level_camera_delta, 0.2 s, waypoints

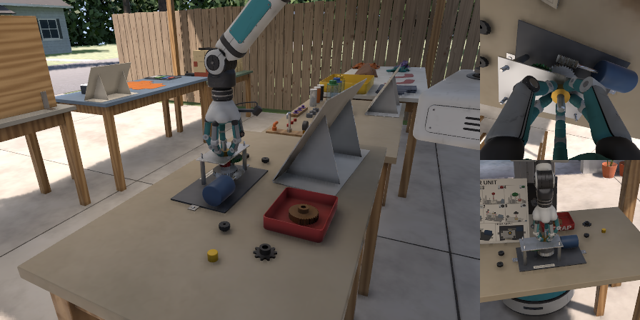R -53 331 913, 0 100 0, -88 0 -47, 30, tips 0 -21 146, 21 -6 147, 14 20 146, -12 19 147, -21 -7 146. Camera 438, -1 37 93, 100 3 0

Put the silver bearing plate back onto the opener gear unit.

R500500500500500500507t500495500i505498500m503504500r497503500l496499500
